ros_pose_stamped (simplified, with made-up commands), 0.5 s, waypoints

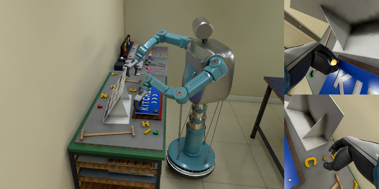R 535 -287 987, -1 0 -100, 98 22 -1, 43, tips 15 18 124, 24 76 125, 6 75 125. L 550 113 909, -1 0 -100, -74 -67 1, 19, tips 15 -27 124, 24 -62 125, 7 -62 125. Base. Camera 811 1461 1820, -18 -85 -50, -98 19 2
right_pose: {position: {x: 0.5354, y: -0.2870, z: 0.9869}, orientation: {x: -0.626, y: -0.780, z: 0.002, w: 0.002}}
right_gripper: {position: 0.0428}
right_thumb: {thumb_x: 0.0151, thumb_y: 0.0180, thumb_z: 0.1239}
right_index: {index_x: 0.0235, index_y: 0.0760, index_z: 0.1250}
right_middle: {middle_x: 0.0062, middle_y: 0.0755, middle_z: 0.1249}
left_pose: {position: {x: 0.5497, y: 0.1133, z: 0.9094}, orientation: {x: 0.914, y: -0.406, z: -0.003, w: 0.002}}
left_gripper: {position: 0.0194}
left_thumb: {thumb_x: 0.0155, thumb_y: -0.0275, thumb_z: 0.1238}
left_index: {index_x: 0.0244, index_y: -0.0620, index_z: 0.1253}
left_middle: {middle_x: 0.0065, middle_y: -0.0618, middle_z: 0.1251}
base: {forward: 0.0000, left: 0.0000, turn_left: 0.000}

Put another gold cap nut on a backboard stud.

right_pose: {position: {x: 0.6074, y: -0.3119, z: 0.8834}, orientation: {x: -0.408, y: -0.913, z: 0.000, w: 0.000}}
right_gripper: {position: 0.0430}
right_thumb: {thumb_x: 0.0152, thumb_y: 0.0177, thumb_z: 0.1239}
right_index: {index_x: 0.0235, index_y: 0.0761, index_z: 0.1250}
right_middle: {middle_x: 0.0063, middle_y: 0.0751, middle_z: 0.1248}
left_pose: {position: {x: 0.5498, y: 0.1136, z: 0.9100}, orientation: {x: 0.913, y: -0.407, z: -0.003, w: 0.002}}
left_gripper: {position: 0.0044}
left_thumb: {thumb_x: 0.0173, thumb_y: -0.0416, thumb_z: 0.1198}
left_index: {index_x: 0.0226, index_y: -0.0532, index_z: 0.1224}
left_middle: {middle_x: 0.0056, middle_y: -0.0553, middle_z: 0.1226}
base: {forward: 0.0000, left: -0.0001, turn_left: 0.000}
